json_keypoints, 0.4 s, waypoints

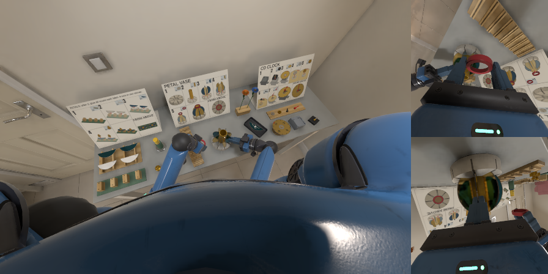R 409 -222 93, 54 73 -43, -80 60 0, 1. L 374 -27 173, 28 -32 -90, 75 66 0, 57. Base. Camera 91 -10 857, 43 -7 -90, -16 -99 0
{"right": {"points": [344.4, -308.9, 144.5, 417.6, -228.1, 93.3, 400.5, -215.3, 93.4]}, "left": {"points": [340.4, 11.5, 281.7, 403.2, -1.3, 173.2, 345.5, -52.0, 173.0]}, "base": [0.0, 0.0, 0.000]}

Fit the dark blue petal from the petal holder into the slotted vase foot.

{"right": {"points": [345.0, -309.4, 131.2, 417.2, -227.7, 80.0, 400.9, -215.8, 80.1]}, "left": {"points": [341.4, 11.3, 282.2, 399.8, -4.5, 173.2, 349.3, -48.9, 173.3]}, "base": [0.4, 0.3, 0.000]}
